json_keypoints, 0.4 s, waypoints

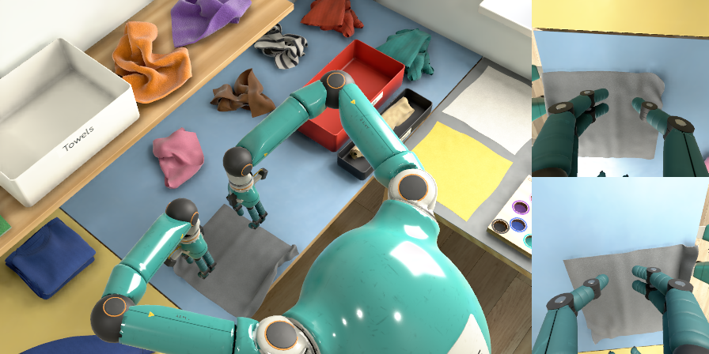R 451 -57 70, -5 0 -100, -100 0 5, 32, tips 0 -25 146, 12 24 146, -12 24 147. L 455 131 69, -3 1 -100, 100 0 -3, 32, tips 0 25 146, 12 -24 147, -12 -24 147. Base. Camera -251 590 1614, 40 -41 -82, -75 -65 -4
{"right": {"points": [457.0, -56.9, 189.6, 477.6, -56.9, 68.6, 425.4, -56.7, 71.0], "thumb": [0.0, -25.2, 145.8], "index": [11.5, 24.1, 146.5], "middle": [-11.5, 24.1, 146.6]}, "left": {"points": [459.2, 130.6, 189.0, 481.2, 131.4, 68.2, 429.2, 131.1, 69.9], "thumb": [0.0, 25.0, 145.6], "index": [11.5, -24.2, 147.0], "middle": [-11.5, -23.9, 146.6]}, "base": [0.0, 0.0, 0.000]}

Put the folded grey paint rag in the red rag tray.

{"right": {"points": [466.6, -56.8, 189.6, 490.6, -56.4, 69.2, 438.7, -56.2, 70.0], "thumb": [0.0, -25.4, 145.8], "index": [11.5, 23.5, 146.4], "middle": [-11.5, 23.5, 146.4]}, "left": {"points": [469.4, 131.2, 190.1, 494.3, 131.1, 69.9, 442.2, 130.8, 70.4], "thumb": [0.0, 25.2, 145.5], "index": [11.5, -23.6, 146.9], "middle": [-11.5, -24.0, 146.6]}, "base": [-0.1, 0.1, 0.000]}
